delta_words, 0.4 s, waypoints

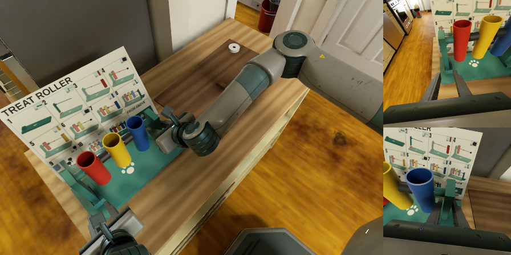R -120 632 405, -55 64 53, 69 0 72, 30. L -245 635 133, -53 67 51, 69 0 72, 40. Base. Camera 1623, 0 84 54, 100 0 0

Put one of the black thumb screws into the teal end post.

R right 64 up 34 near 48 tipnear 1 open 3 L right 0 B500500500
